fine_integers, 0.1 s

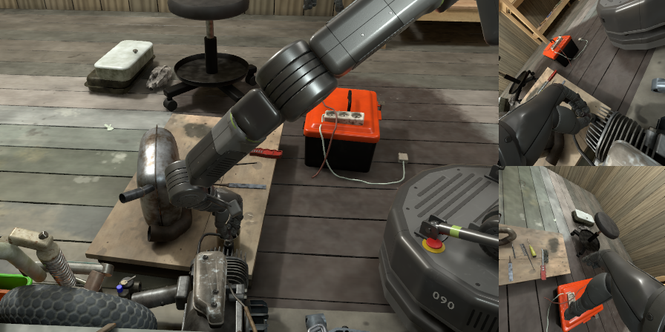R 604 5 603, 0 0 -100, 100 0 0, 96, tips 15 -12 123, 21 106 124, 4 106 125, -13 107 122, -28 104 102. L 408 498 246, 0 0 -100, -24 97 0, 4, tips 16 -36 125, 24 -55 125, 6 -57 126, -10 -43 56, -22 -41 51. Camera -199 960 965, 62 -53 -58, -65 -76 0
60380,543,60277,-22212,-22211,45,9600,1492,-1201,12307,2112,10564,12424,394,10633,12533,-1255,10668,12163,-2816,10435,10223,40808,49770,24645,3857,-31149,31,446,1585,-3639,12476,2421,-5506,12521,649,-5666,12605,-1048,-4257,5577,-2202,-4146,5095

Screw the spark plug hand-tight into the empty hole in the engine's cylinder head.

60401,553,60243,-22208,-22216,41,9600,1492,-1200,12307,2113,10562,12425,393,10631,12533,-1256,10666,12164,-2816,10434,10224,40831,49702,24606,10641,-29555,-12,872,1588,-3444,12478,2421,-5800,12520,649,-5958,12604,-1071,-4280,5555,-2139,-4104,5131
